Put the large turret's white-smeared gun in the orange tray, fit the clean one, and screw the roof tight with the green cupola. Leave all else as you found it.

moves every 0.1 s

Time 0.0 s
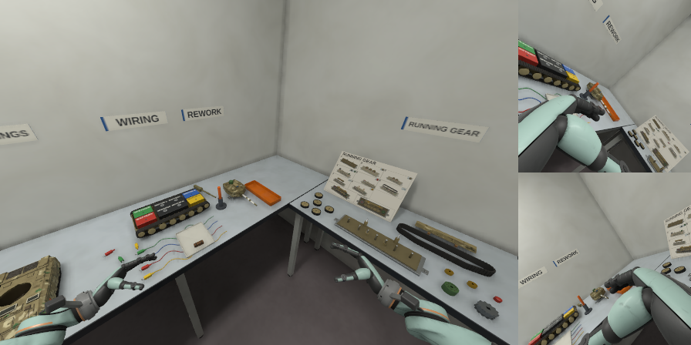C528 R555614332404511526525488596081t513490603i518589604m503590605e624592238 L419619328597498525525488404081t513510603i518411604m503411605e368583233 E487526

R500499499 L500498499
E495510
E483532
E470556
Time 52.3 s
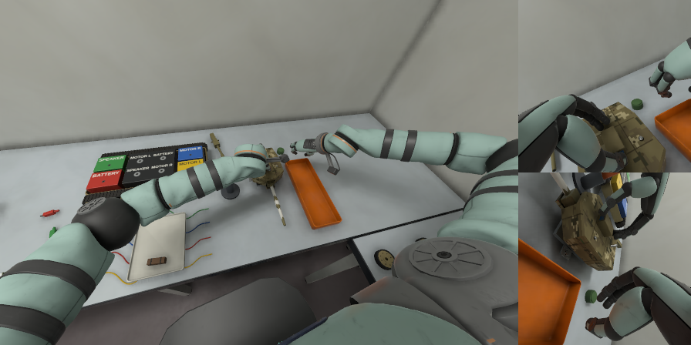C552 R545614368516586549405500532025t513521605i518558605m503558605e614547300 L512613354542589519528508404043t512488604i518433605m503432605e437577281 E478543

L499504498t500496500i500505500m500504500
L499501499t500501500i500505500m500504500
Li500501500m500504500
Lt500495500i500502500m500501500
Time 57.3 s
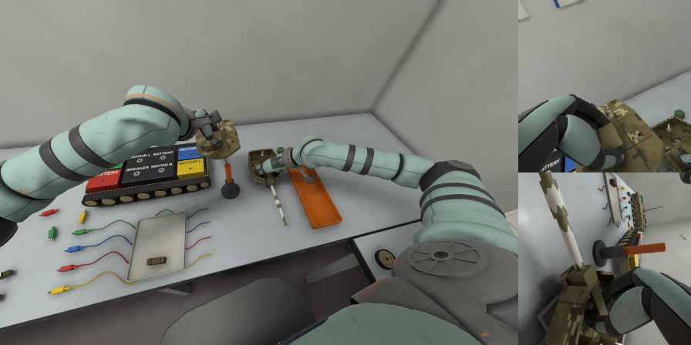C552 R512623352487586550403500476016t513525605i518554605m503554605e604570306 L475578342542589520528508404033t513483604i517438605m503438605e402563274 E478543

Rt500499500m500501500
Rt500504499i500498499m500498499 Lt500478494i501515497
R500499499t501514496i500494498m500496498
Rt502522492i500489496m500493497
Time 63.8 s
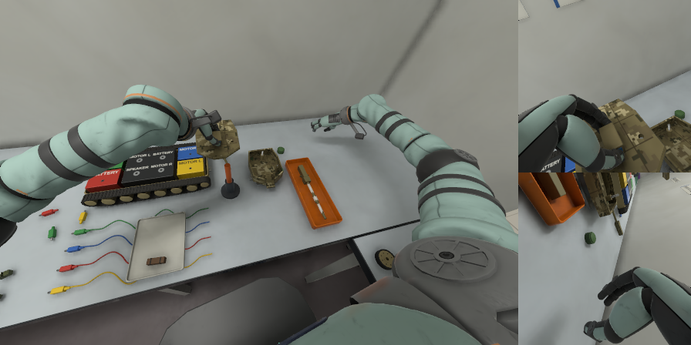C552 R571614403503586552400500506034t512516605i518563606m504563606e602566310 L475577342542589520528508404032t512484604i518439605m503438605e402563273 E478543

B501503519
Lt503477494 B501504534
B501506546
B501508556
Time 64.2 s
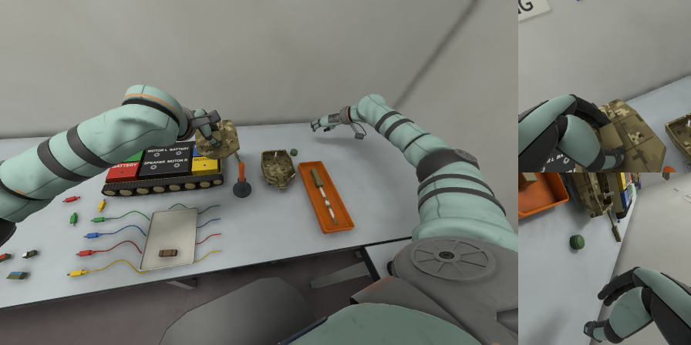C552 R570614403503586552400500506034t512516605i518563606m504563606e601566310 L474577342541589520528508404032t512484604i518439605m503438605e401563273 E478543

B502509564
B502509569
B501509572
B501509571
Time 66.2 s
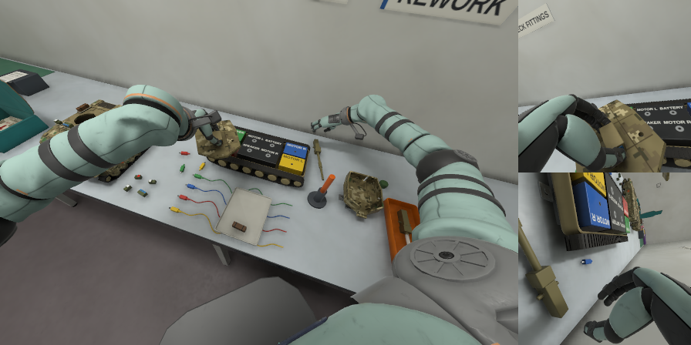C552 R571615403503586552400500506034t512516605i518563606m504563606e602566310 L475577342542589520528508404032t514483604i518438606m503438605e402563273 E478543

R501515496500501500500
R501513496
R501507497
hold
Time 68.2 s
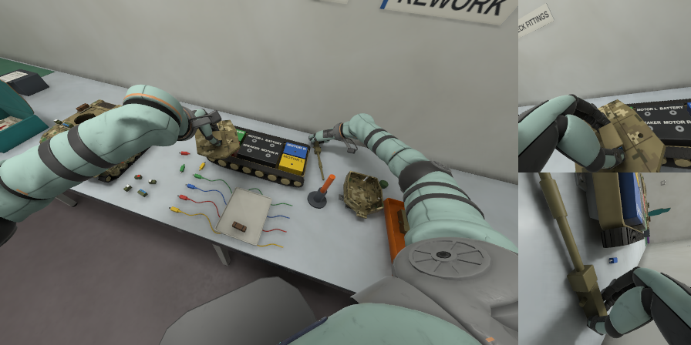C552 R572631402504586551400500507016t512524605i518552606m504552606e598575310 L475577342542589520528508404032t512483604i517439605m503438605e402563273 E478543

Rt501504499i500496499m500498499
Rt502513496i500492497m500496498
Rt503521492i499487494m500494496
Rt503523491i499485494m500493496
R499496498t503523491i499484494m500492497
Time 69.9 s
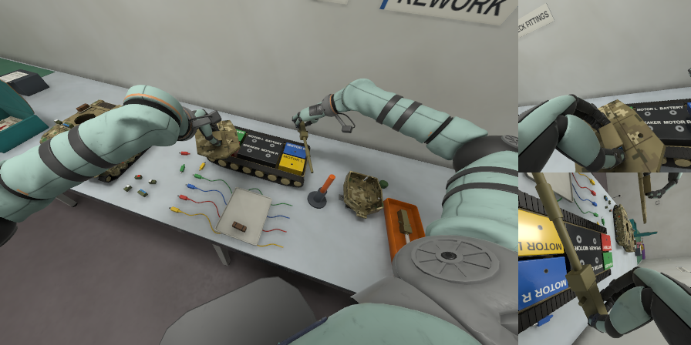C552 R541595384499586551400501496012t513526604i518551606m503551605e608552306 L475577342542589520528508404032t512483604i517439605m503438605e402563273 E478543

R456479468500494501500
R459479466500493500500
R463477463500492500500e494491506
R468475461499491501500e496490504
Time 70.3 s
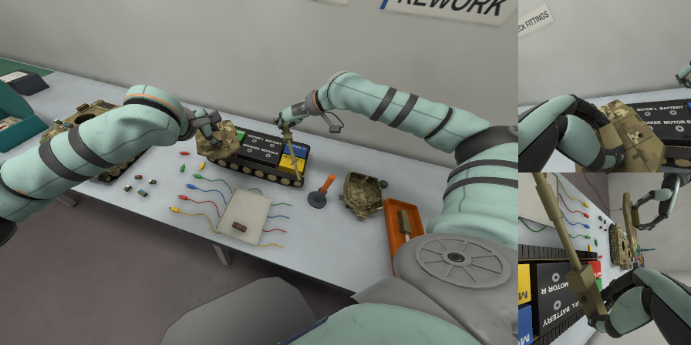C552 R523586369494586551401501486012t513526604i518551606m503551605e607548308 L475577342542589520528508404032t512483604i517439605m503438605e402563273 E478543

R472473463499491501500e496492504
R475473466500493501500e494491505
R478476473500495500500e492493507
R482482482499497500500
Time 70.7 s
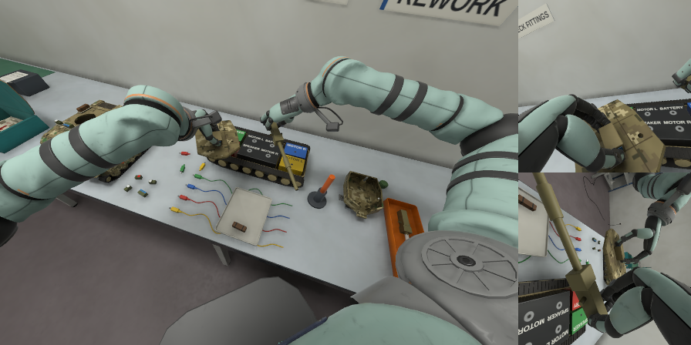C552 R513577356488586551403500477012t513526604i518551606m503551605e605543309 L475577342542589520528508404032t512483604i517439605m503438605e402563273 E478543

R489490490
hold
hold
hold
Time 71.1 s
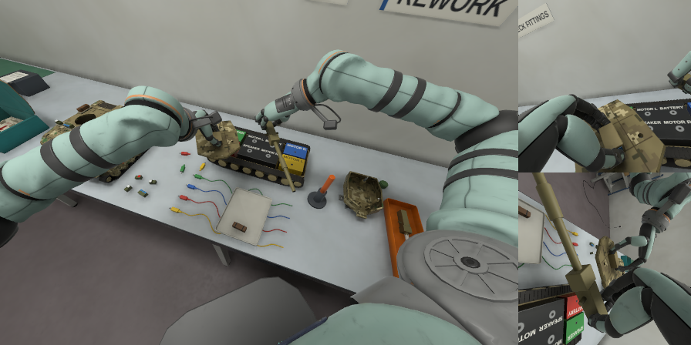C552 R510574353487586549403500475012t513526604i518551606m503551605e603543311 L475578343542589520528508404032t512483604i517439605m503438605e402563273 E478543

Rt502522491i498484493
B500499493
B499498480
B498496466
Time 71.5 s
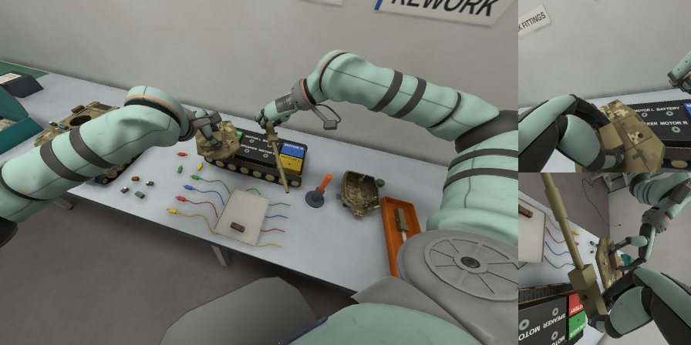C552 R510574353487586549403500475012t513526604i515551606m503550605e604543311 L475578343542589520528508404032t512483604i517439605m503438605e403563273 E478543

B497494454
B497493444
Rt501522492m501493497 B496492436
B496491431
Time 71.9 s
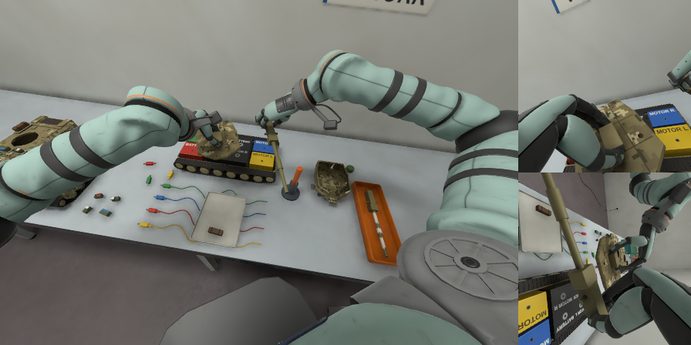C552 R510574353487586549403500475012t513526604i515551605m503550605e604543310 L475578342542589520528508404032t512483604i517439605m503438605e402563273 E478543

B496491428
B496491428
B496491432
B496492438
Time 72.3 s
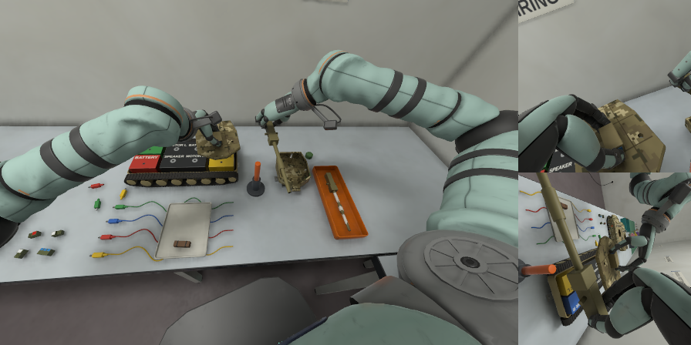C552 R510574353487586549403500475012t512525604i515550605m503550605e603543310 L475578342541589520528508404032t512483604i517439605m503438605e402563273 E478543

B497493446
B498495456
Rt500523491 B498496469
B499498483
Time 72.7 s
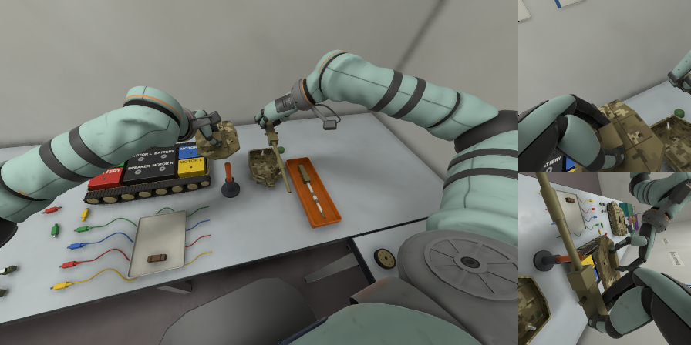C552 R509574353487586549403500475012t512526604i515550605m503550605e603543311 L475578342541589520528508404032t512483604i517439605m503438605e401563273 E478543

hold
hold
hold
hold
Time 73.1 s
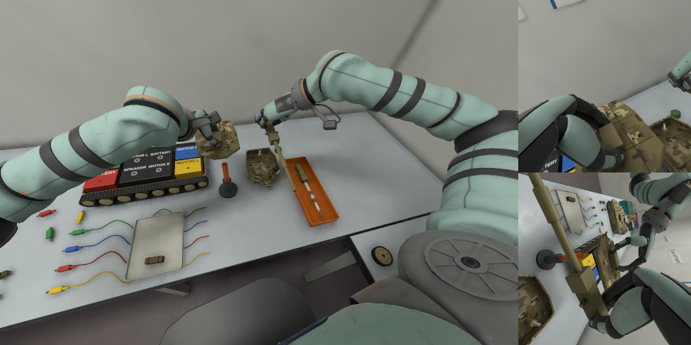C552 R510574353487586549403500475012t510526604i515550605m503551605e604543311 L475578343542589520528508404032t512483604i517439605m503438605e402563273 E478543

hold
hold
hold
hold
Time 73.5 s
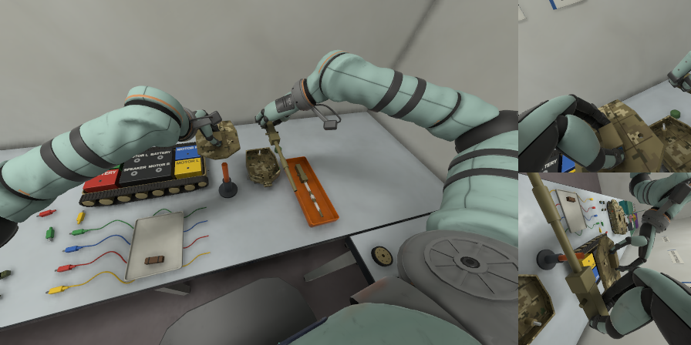C552 R510574353487586549403500475012t510526604i515550605m503551605e603543311 L475578343541589520528508404032t512483604i517439605m503438605e402563273 E478543

R499508498
R500519498
R500529499
R500538499
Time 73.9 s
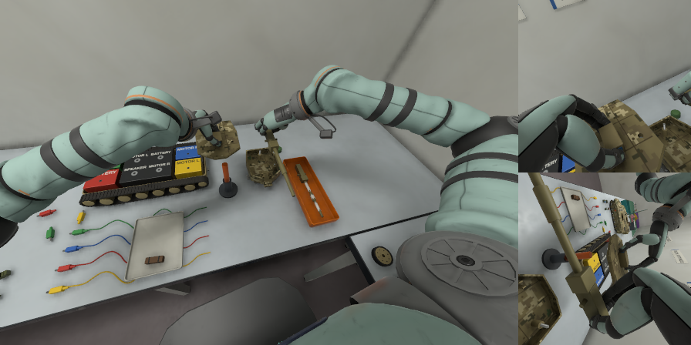C552 R510583353487586549403500475012t510526604i515550605m503551605e604547311 L475578343542589520528508404032t512483604i517439605m503438605e402563274 E478543

R500544498
R500547498
R500545498t503522492
R500540498501500500500
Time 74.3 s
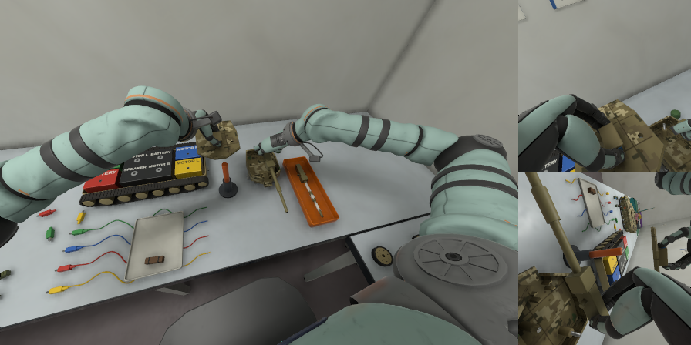C552 R510603353487586549403500475012t510526604i515550605m503551605e604557310 L475578343542589520528508404032t512483604i517439605m503438605e402563273 E478543

R500530498
R500520498
R500510498
hold
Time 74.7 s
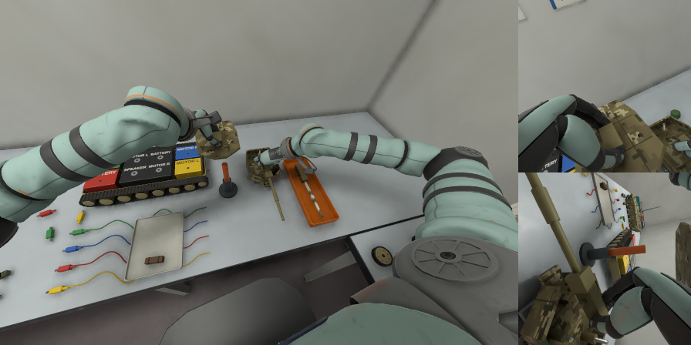C552 R510614353487586550403500475012t510526604i515550605m503551605e603564309 L475578343542589520528508404032t512483604i517439605m503438605e402563273 E478543

hold
hold
R499498499498500500500
R500499499496500499500
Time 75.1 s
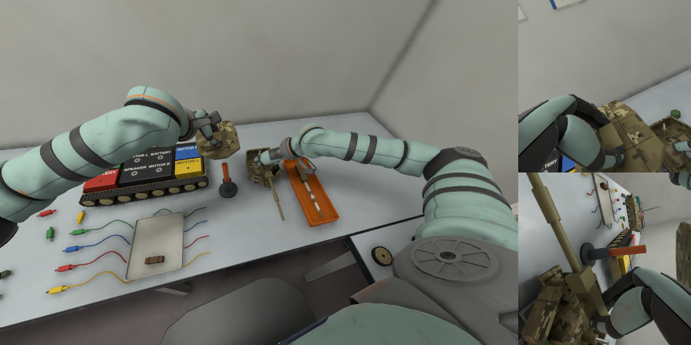C552 R510614353487586550403500475012t510526604i515550605m503551605e603564310 L475578343542589520528508404032t512483604i517439605m503438605e402563273 E478543

R500501499495500499500
R499502499495500499500
R499503499496501499500
R500503498
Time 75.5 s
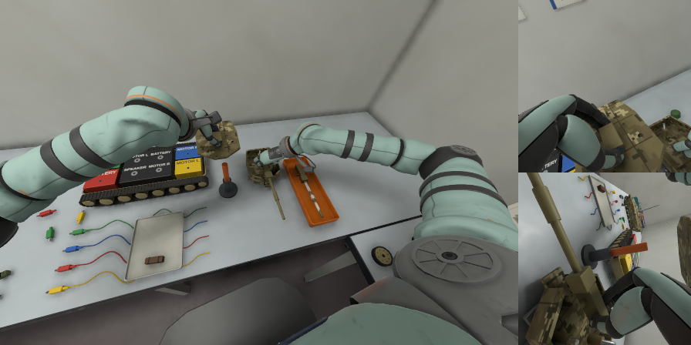C552 R510616353488590543403499476012t510526604i515550605m503551605e602564311 L475578343542589520528508404032t512483604i517439605m503438605e402563273 E478543

R500504498
R500504498
R500504499
R499504499 Lt503477494
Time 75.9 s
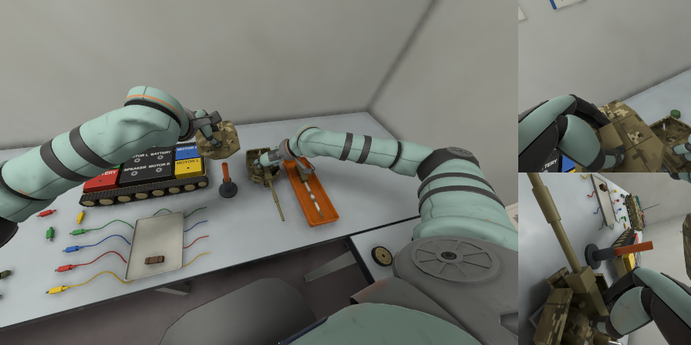C552 R510618353489590542403499476012t510526604i515550605m503551605e601565310 L475578343542589520528508404032t512483604i517439605m503438605e402563273 E478543

R499504498
R500503498
R500503499
R499504499
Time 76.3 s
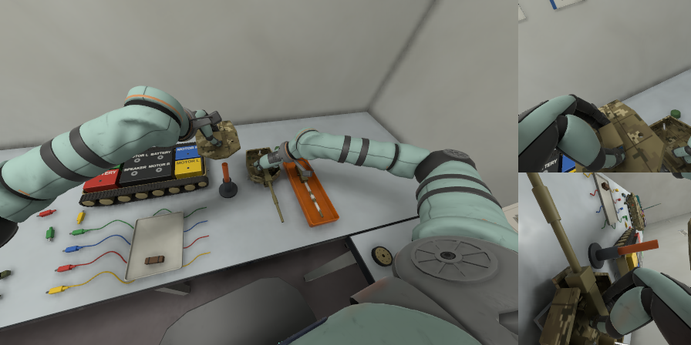C552 R510621353489590542403499476012t510526604i515550605m503551605e601567310 L475578343542589520528508404032t513483604i517439605m503438605e402563273 E478543

R499504498
R500503498
R500502499
hold
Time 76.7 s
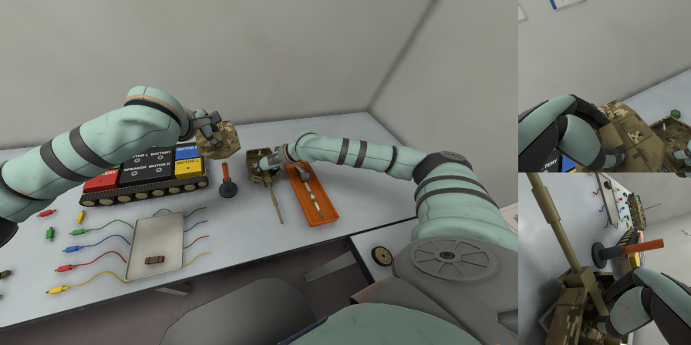C552 R510623353489590543403499476012t510526604i515550605m503551605e601568310 L475578343542589520528508404032t513483604i517439605m503438605e402563274 E478543

hold
Rt504523491
hold
Rt502512497i501491497m500496499
R499499499t499500500i500499500m500499500
Rt500499500i500501500m500501500
Rt500499500i499502500m500502500 Lt501477493m500507498
R500499499t500499500i499502500m500503500
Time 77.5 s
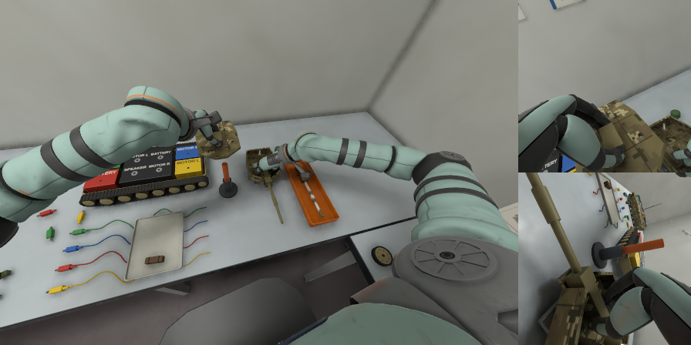C552 R510623353489590542403499476016t510523604i515552606m503552606e601568310 L475578343542589520528508404032t513483604i517438605m503438605e402563274 E478543

Rt500498500i500503500m500503500
Rt501496500i501505500m500505500
Rt502497500i502505500
Rt502499500i502503500m501503500
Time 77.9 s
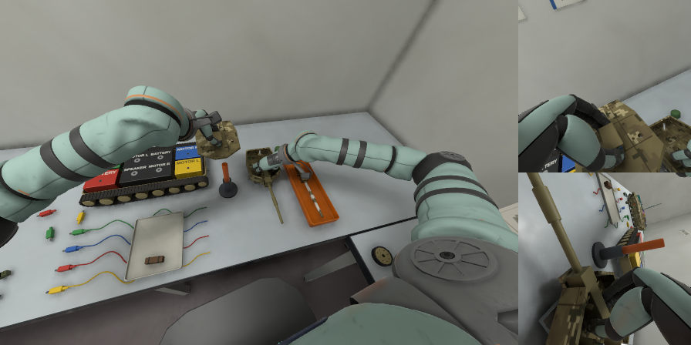C552 R510623353489590542403499476024t511520605i515557606m503557606e601568310 L475578343542589520528508404032t513483604i517438605m503438605e402563273 E478543

Ri502501500
R499492499
R499481499
R501470502499504501500t501496500i500505500m500505500
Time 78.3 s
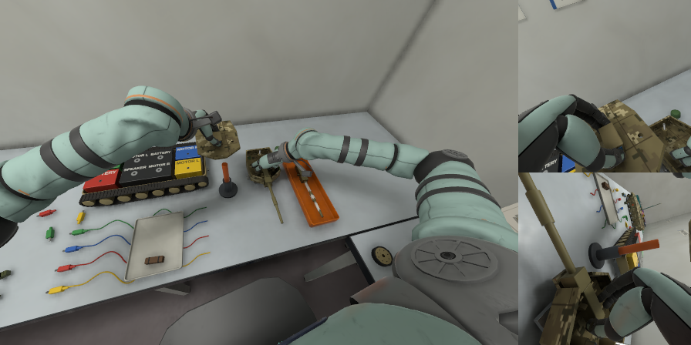C552 R510620353489590542403499476025t512520604i517558606m504558606e601566310 L475578343542589520528508404032t513483604i517438605m503438605e402563273 E478543

R504462508496512504500t501490500i500511500m500510500
R508466517495520507500 L504496500
R512479528495525510500 L512493503
R516491536495528512500t500497500 L522497507
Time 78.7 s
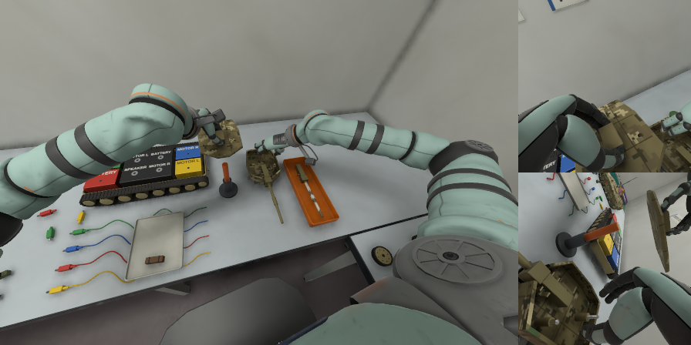C552 R514607361491592539401488504044t513511605i517568606m504568606e604559310 L478577344542589520528508404032t513483604i517438605m503438605e405562275 E478543

R519499541497529512500 L530507510
R519503544499529512500 L535518511
R519505545500527512500 L536525512
R518504540502523510500 L534532511
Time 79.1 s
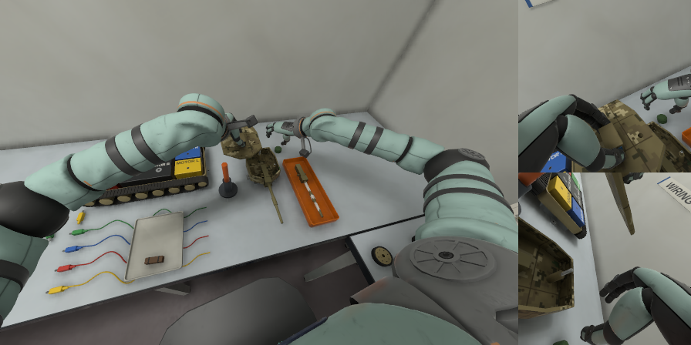C552 R522608381490592539415472545046t513510605i517569606m504568606e603565309 L492584349541589519528508404032t513483604i517438605m503438605e417565281 E478543

R514501532502517507500 L532535510
R509499520502511504500 L529535508
R504498508 L525534507
L519529505
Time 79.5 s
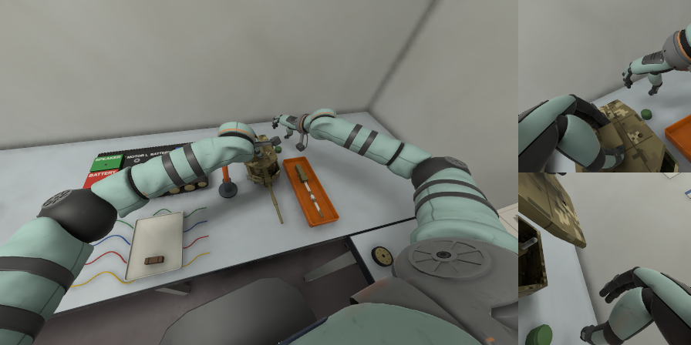C552 R526609390490590542427465558046t513510605i517569606m504568606e601570309 L504599353541589519528508404032t513483604i517438605m503438605e431572282 E478543

L513522503
L507514501e509503500
hold
L499499499
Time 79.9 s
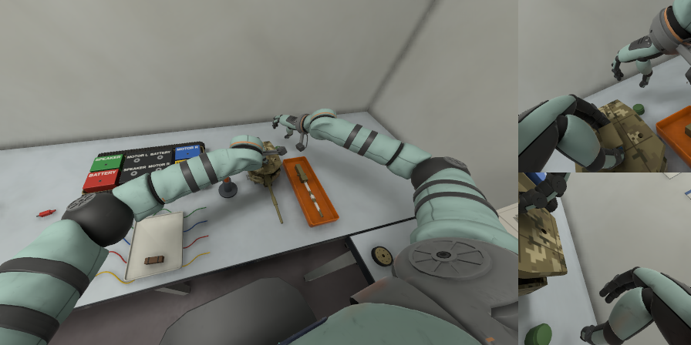C552 R526609391491590542427465558046t513510605i517569606m504568606e601570309 L509608355541589520528508404032t513483604i517438605m503438605e435575282 E478543

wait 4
L500497498
hold
hold
hold
L499499499501501500500
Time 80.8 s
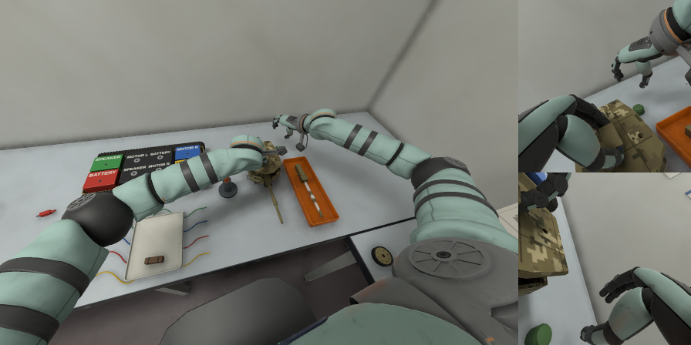C552 R526609391491590542427465558046t513510605i517569606m504568606e601570309 L509607355542589520528508404032t513483604i517438605m503438605e435574282 E478543

L499501499
L499503498
L500504498
L500504499
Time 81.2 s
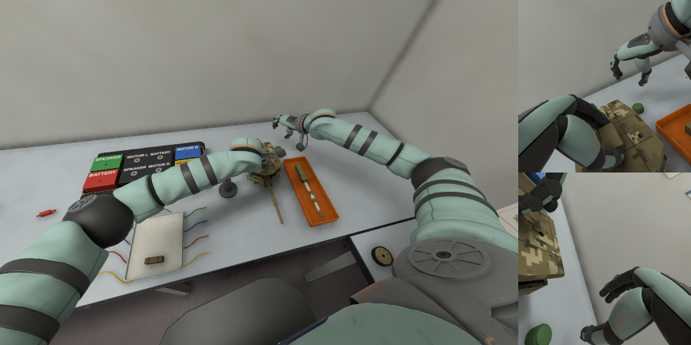C552 R526609391491590542427465558046t513510605i517569606m504568606e601570309 L509609355542589520528509404032t513483604i517438605m503438605e435576281 E478543

L499503499
L499503498
L499504498
L500504498
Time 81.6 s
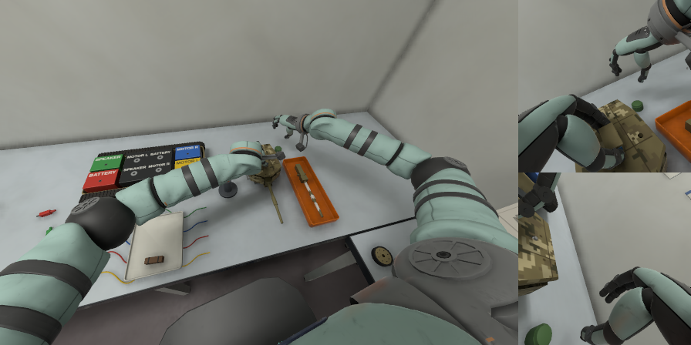C552 R526609391491590542427465558046t513510605i517569606m504568606e601570309 L509612355542589520528509404032t513483604i517438605m503438605e435577281 E478543

L500503498
L499503499
L499503499
L500502498
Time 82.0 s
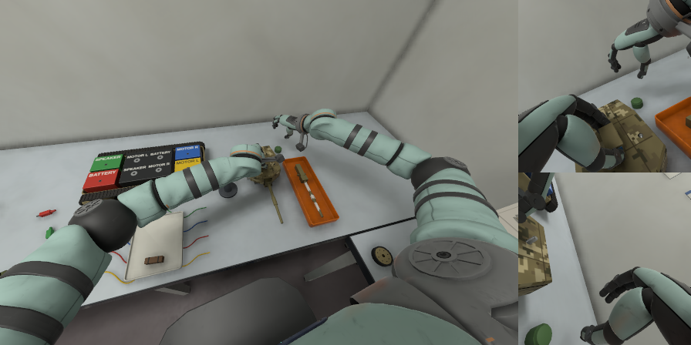C552 R526609391491590542427465558046t513510605i517569606m504568606e601570309 L509614355542589520528509404032t513483604i517438605m503438605e436578281 E478543

L500499498500501500500
hold
Lt500478494
L499499499t500480495i500514497
Lt500491498i500506499m500503499
L499498499t501500500i500499500m500499500
Lt500501500
Lt500501500i500498500m500498500
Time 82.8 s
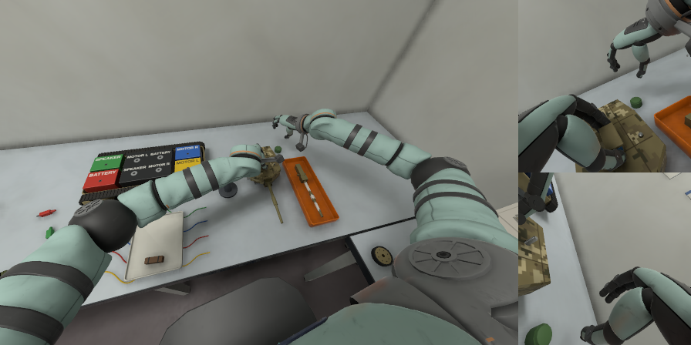C552 R526609391491590542427465558046t513510605i517569606m504568606e601570309 L509615355542589520527509404037t513486604i517437606m503436605e436578281 E478543

Lt500501500i500498500m500498500
Lt500503500i500496500m500496500
Lt500506500i500495500m500495500
Lt500505500
Lt500503500
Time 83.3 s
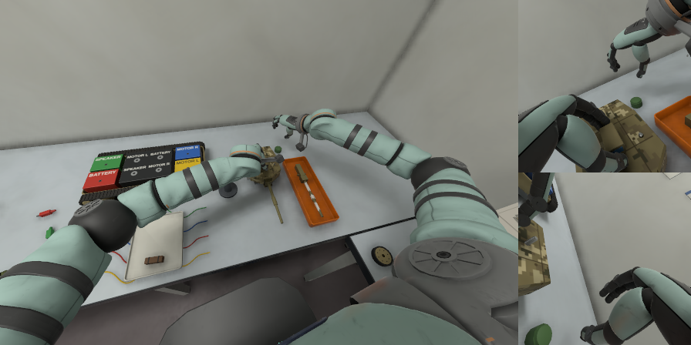C552 R526609391491590542427465558046t513510605i517569606m504568606e601570309 L509615355542589520527509404045t513489604i517432606m503432605e436578281 E478543

R499501499496498499500 L500491498
R500505499491495498500 L499481497
R501505500486491496500 L493473491
R502504501482488494500 L485468482t500499500e478490500
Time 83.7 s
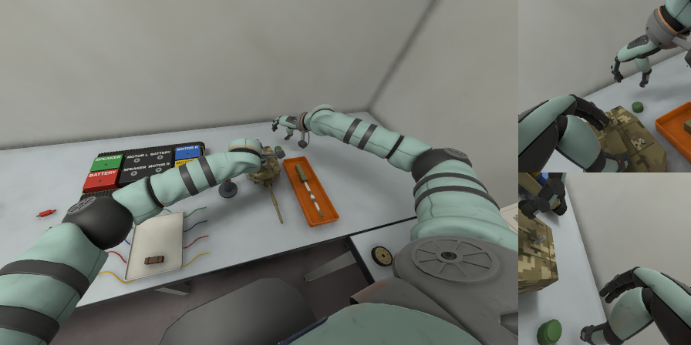C552 R527611391491594533423472557046t513510605i517569606m504568606e599565312 L509609354542589520527509404048t513491604i517431606m503431605e433576281 E478543

R500510501481486493500 L478468474e470491498
R498520500482485492500 L474469468e466494494
R498523499486488494500 L471472464e465495491
R499520498492493496500 L469474462499500500500
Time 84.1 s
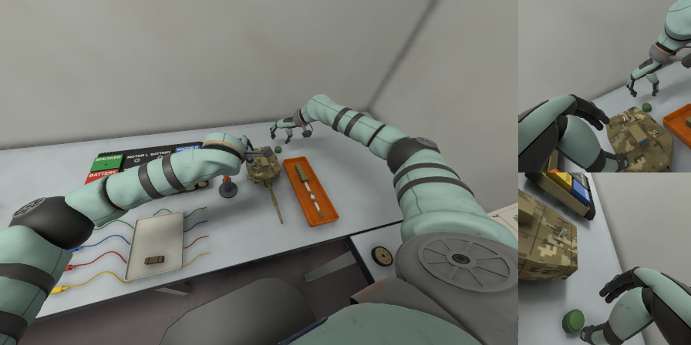C552 R527620391498600503409497542046t513510605i517569606m504568606e587567319 L497595341542588520527509404047t513490604i517431606m503431605e418573278 E478543

R500514498497497498500 L469478460
L468482459499500500500
L469490460
L470500463
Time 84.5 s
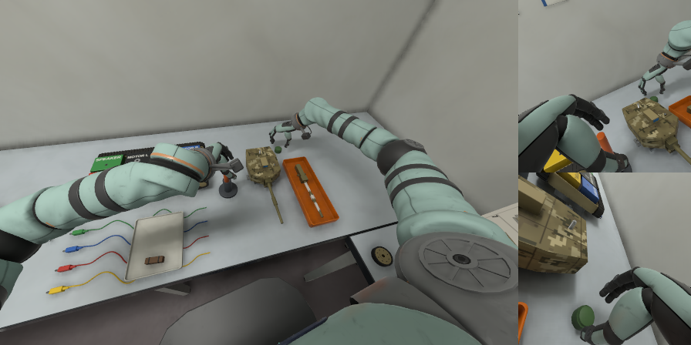C552 R527624391500600500408500540046t513510605i517569606m504568606e585569320 L484588324542588520527509404047t513490604i517431606m503431605e403572271 E478543

R499498498 L476509471
L485515481
L493512490
L498505496
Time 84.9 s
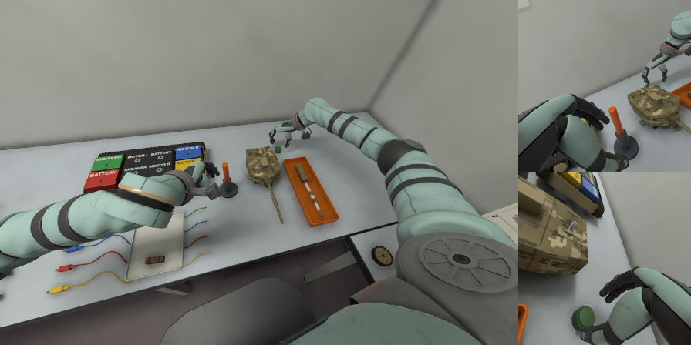C552 R528624391500600500408500540046t513510605i517569606m504568606e585569320 L477593316542588520527509404047t513490604i517431606m503431605e396576263 E478543

R500498499 L499500498
hold
hold
R499502498
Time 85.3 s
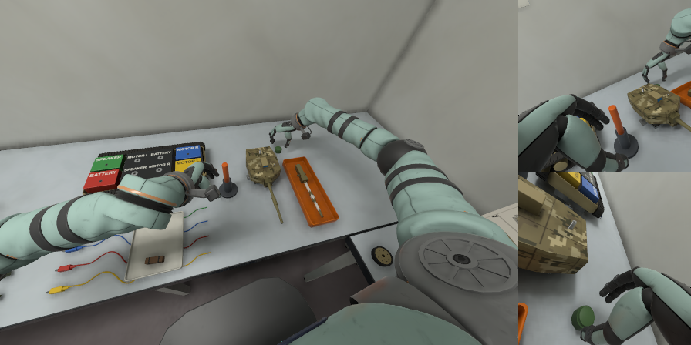C552 R527624391500600500408500540046t513510605i517569606m504568606e585569320 L476593315542589519527508404047t513490604i517431606m503431605e395576263 E478543

R499508498t500502500i500499500m500498500
R499512499t500506500i500495500m500494500
R500513499
R500511498t500505500i500495500m500494500
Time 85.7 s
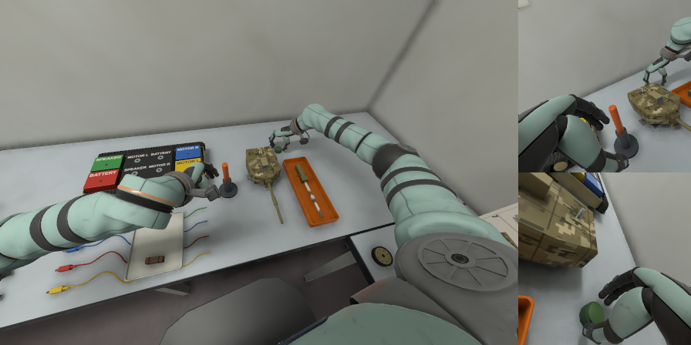C552 R527630391500600500408500540036t513515605i517564606m504563606e583572320 L476593315542589519527508404047t513490604i517431605m503431605e395576263 E478543

R500508498t500504500i500494500m500494500
R499505499t500504500i500494500m500494500
Rt500504500i500494500m500494500
Rt499500500i500494500
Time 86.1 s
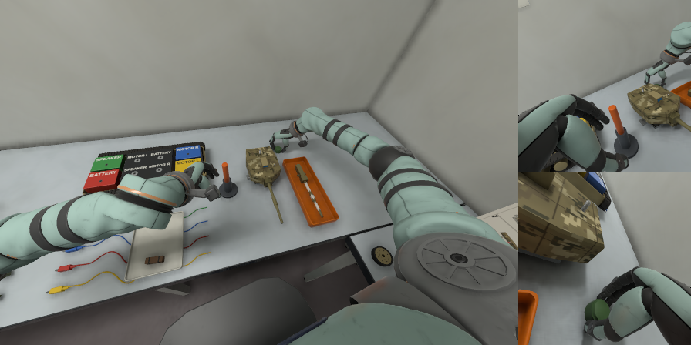C552 R527633391500600500408500540028t513518605i517558606m504558606e582574320 L476593315542589519527508404047t513490604i517431606m503431605e395576263 E478543

R500499498t500501499i500498499m500498499
Rt500508498i500496498m500497498
Rt501516497i500493498m500496498
Rt501519496i500491498m500495498
Rm500494498
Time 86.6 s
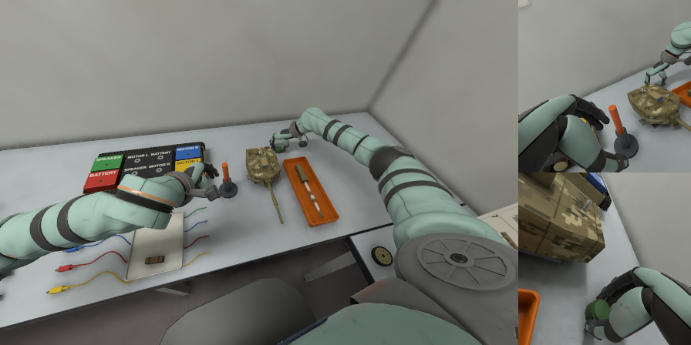C552 R527633391500600500408500540025t513519604i518556605m503557605e582574320 L476593315542589519527508404047t513490604i517431606m503431605e395576263 E478543

R499495499i500490497
R499485499500498500500
R498472497500495500500i499490497
R495460493500488499500
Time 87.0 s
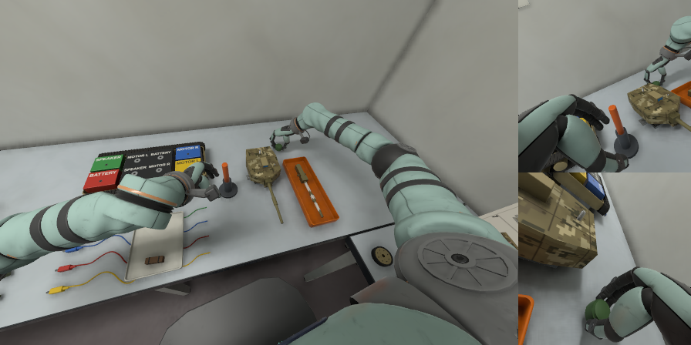C552 R527627390500600500407500537025t513519604i518556605m503557605e583571320 L476593315542589519527508404047t513490604i517431606m503431605e395576263 E478543

R491455489500480499500
R485458485500474500500
R481466481499471500500
R479476478499469500500
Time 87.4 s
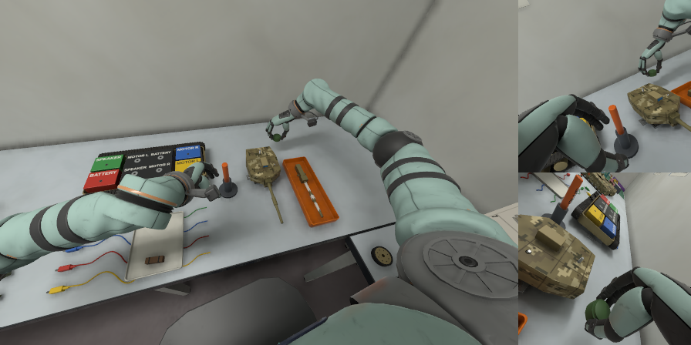C552 R521610385501600500400501501025t513519604i517556605m503557605e580565324 L476593315542589519527508404047t513490604i517431606m503431605e395576263 E478543

R478483478500468500500
R478490477500469500500
R478496477499470500500
R479502478499471500500
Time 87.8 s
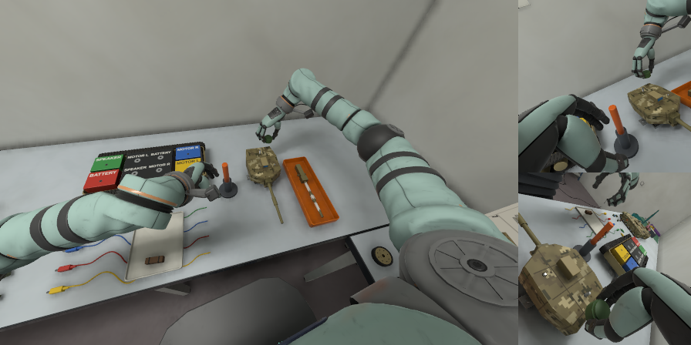C552 R513606376500600501408501461025t513519604i517556605m503557605e570564327 L476593315542589519527508404047t513490604i517431606m503431605e395576263 E478543

R482506481500473500500
R487509486500479500500
R492509491500486500500
R497505495
